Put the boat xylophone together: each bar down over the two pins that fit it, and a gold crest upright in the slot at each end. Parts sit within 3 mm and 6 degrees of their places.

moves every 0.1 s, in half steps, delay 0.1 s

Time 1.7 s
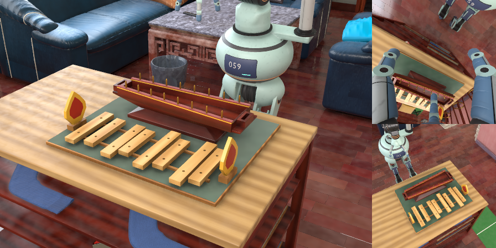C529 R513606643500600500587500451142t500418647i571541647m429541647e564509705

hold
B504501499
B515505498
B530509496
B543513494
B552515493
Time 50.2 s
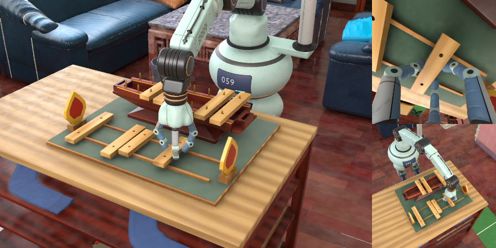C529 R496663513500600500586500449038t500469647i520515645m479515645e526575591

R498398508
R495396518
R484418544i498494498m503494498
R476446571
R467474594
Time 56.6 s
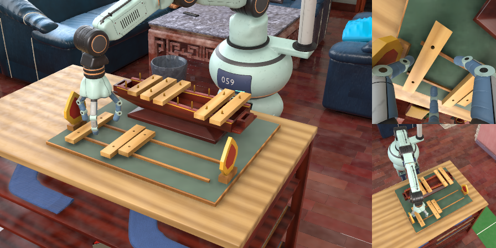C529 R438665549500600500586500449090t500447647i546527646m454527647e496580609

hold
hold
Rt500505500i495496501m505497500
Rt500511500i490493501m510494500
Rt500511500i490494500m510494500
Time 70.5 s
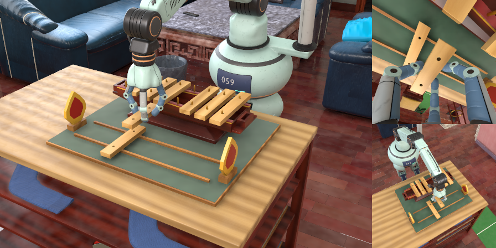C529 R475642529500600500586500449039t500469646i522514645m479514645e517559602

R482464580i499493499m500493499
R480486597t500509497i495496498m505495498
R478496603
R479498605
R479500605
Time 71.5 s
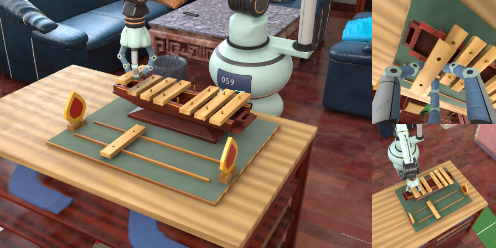C529 R464637582500600500585500448037t500469646i520514645m481514645e519529632

R489510547
R495516525i498493498m503493498
R497512510
hold
R500500500i496496498m504495498
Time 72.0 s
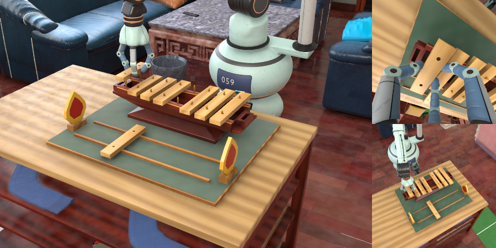C529 R462639589500600500585500448037t500468646i520514644m481514645e518528635

hold
hold
R502502497
R503504495
R503504495
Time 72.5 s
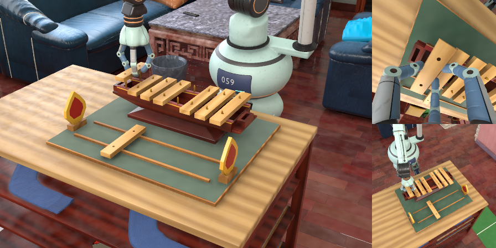C529 R463640589500600500585500448037t500469646i519515644m481514645e518528634

R502506497
R501512498
R500518500i498494499
R498522499
R498522499
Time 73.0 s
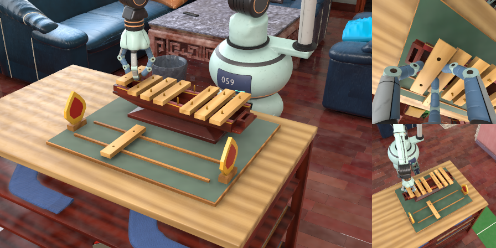C529 R463644588500600500585500448037t500469646i519514644m481514645e517530633

R500522500i497495498m503495498
R500520500
R500512500
hold
hold
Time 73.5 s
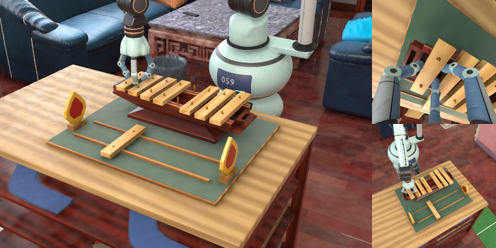C529 R463647588500600500585500448036t500469646i519514644m482514644e515531632

Rt500505499i499498499m501497499
R499500502t500501500i500500501m501500500
Rt500498500i502501500m498501500
R500496500t500497499i503502500m497502500
R500484500t500497500i503501500
R499470497t500501500i501500500m499500500
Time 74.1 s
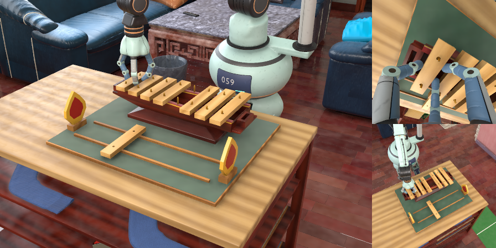C529 R463646588500600500585500448042t500465646i521516644m480516644e516531632

R499458486500498500500t500499500i505502501m494502501
R498454467i507502502m492502502
R497470436t500499500i508502502m492502502
R496488410m494501501
R497500397500498500500
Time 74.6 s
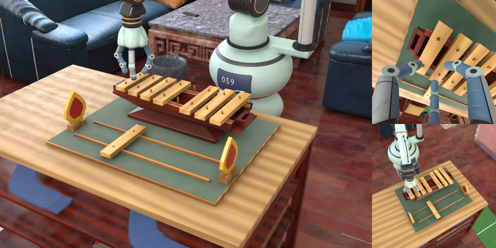C529 R462637576500600501586500448052t500465646i529517646m472518646e517533628

R496500390i502500500
R496500390
R495502391
R495506391497498501500
R496514394
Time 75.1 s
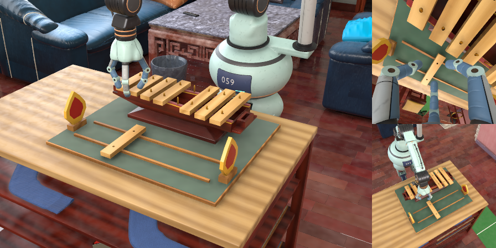C529 R461638549500600501586500449054t500465646i530517646m470518646e513547615

R496538410
R496562431
R496580459
R499584481
R500568496
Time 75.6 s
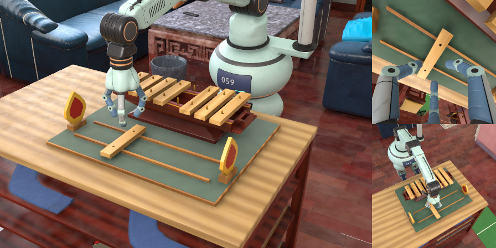C529 R460655530500600500587500450054t500465646i531517646m470518646e509575600

R500544500
R498520499
R498506499
hold
hold
